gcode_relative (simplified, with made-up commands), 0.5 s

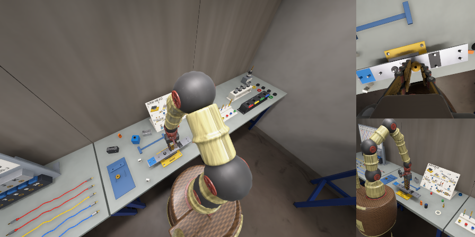R 397 -37 968, 0 0 -100, -20 -98 0, 27. Base. Camera 39 150 1820, 52 -35 -78, -55 -84 0

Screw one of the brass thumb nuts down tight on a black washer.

G91 G1 X-0.1 Y0.3 Z-0.2 A-0.4 B0.1 C-63.1 S22.2
